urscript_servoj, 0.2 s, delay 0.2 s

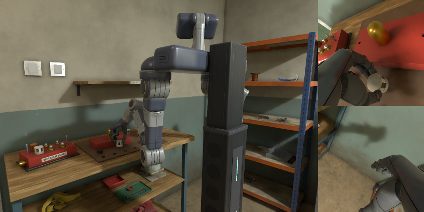R joints 95 50 -17 69 52 -104 -64, 231 -663 113, 0 0 -100, 100 0 0, 96, tips 15 -12 123, 21 106 124, 4 106 125, -13 107 122, -28 104 102. L joints -18 11 0 115 -29 -100 41, 439 176 61, 0 0 -100, -82 -57 0, 32, tips 15 -21 124, 23 -69 125, 6 -67 126, -10 -40 61, -21 -41 55. Torso joints 576. Base. Camera -487 698 398, 74 -66 -13, -67 -74 0
servoj([1.6619, 0.8712, -0.3002, 1.2087, 0.9055, -1.8184, -1.1090]) # right
rq_move(0) # right
set_thumb([0.015, -0.012, 0.123]) # right
set_index([0.021, 0.106, 0.124]) # right
set_middle([0.004, 0.106, 0.125]) # right
set_ring([-0.013, 0.107, 0.122]) # right
set_little([-0.028, 0.104, 0.102]) # right
servoj([-0.3204, 0.1893, 0.0009, 1.9999, -0.5106, -1.7398, 0.7188]) # left
rq_move(171) # left
set_thumb([0.015, -0.021, 0.124]) # left
set_index([0.023, -0.069, 0.125]) # left
set_middle([0.006, -0.067, 0.126]) # left
set_ring([-0.010, -0.040, 0.061]) # left
set_little([-0.021, -0.041, 0.055]) # left
set_torso([0.576])
set_base([0.000, 0.000, 0.0000])

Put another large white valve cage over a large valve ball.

servoj([-0.1217, 0.3352, 0.1323, 1.9985, -0.3958, -1.7542, 0.4150]) # left
rq_move(210) # left
set_thumb([0.015, -0.031, 0.122]) # left
set_index([0.023, -0.065, 0.125]) # left
set_middle([0.006, -0.062, 0.125]) # left
set_ring([-0.010, -0.041, 0.058]) # left
set_little([-0.021, -0.042, 0.052]) # left
set_base([0.000, 0.000, -0.0001])
